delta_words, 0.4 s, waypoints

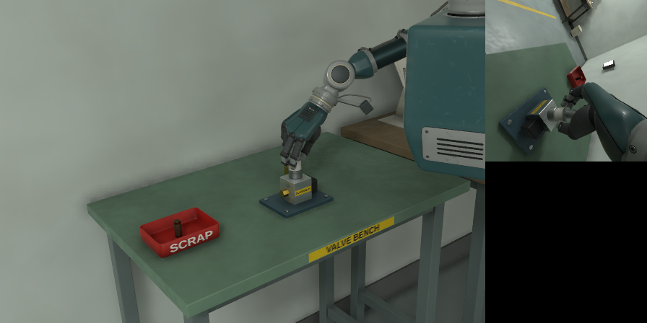R 101 491 1219, -25 94 22, -66 0 -75, 29, tips 15 25 124, 24 68 125, 6 70 126, -10 43 56, -22 42 51. Base. Camera 604, -2 37 93, 100 6 0

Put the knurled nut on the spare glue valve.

R up 1 open 8t500495500i500505500m500503500r500498506l500498504 B500500500
